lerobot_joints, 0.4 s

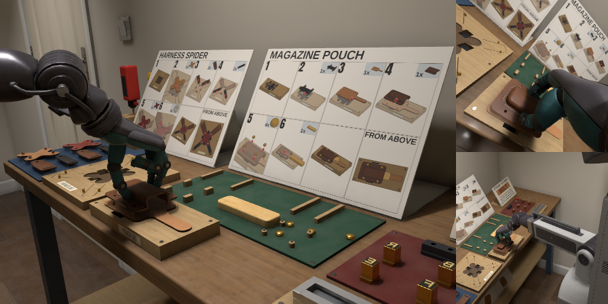R joints 13 81 25 16 -47 -27, 645 -83 56, 0 1 -100, 99 11 1, 38, tips 15 18 122, 24 71 123, 7 71 123, -7 29 64, -17 31 57. Torso joints 638. Base. Camera 385 -740 306, 54 80 -28, 82 -57 -6
{"j1.pos": 12.9, "j2.pos": 81.1, "j3.pos": 24.6, "j4.pos": 16.4, "j5.pos": -46.7, "j6.pos": -26.7, "grip.pos": 41, "thumb_x.pos": 15.3, "thumb_y.pos": 17.5, "thumb_z.pos": 122.2, "index_x.pos": 23.8, "index_y.pos": 70.6, "index_z.pos": 122.8, "middle_x.pos": 6.5, "middle_y.pos": 70.5, "middle_z.pos": 122.7, "ring_x.pos": -7.4, "ring_y.pos": 29.0, "ring_z.pos": 63.7, "little_x.pos": -16.8, "little_y.pos": 30.7, "little_z.pos": 56.6, "t1.pos": 637.9, "forward.pos": 0.0, "left.pos": 0.0, "turn_left.pos": 0.0}

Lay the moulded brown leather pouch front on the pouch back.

{"j1.pos": 12.9, "j2.pos": 80.8, "j3.pos": 23.9, "j4.pos": 16.7, "j5.pos": -46.9, "j6.pos": -27.1, "grip.pos": 25, "thumb_x.pos": 16.1, "thumb_y.pos": 35.4, "thumb_z.pos": 118.1, "index_x.pos": 22.8, "index_y.pos": 61.7, "index_z.pos": 121.3, "middle_x.pos": 6.1, "middle_y.pos": 61.6, "middle_z.pos": 120.1, "ring_x.pos": -7.7, "ring_y.pos": 29.3, "ring_z.pos": 62.3, "little_x.pos": -16.7, "little_y.pos": 31.1, "little_z.pos": 57.7, "t1.pos": 638.0, "forward.pos": 0.0, "left.pos": 0.0, "turn_left.pos": 0.0}
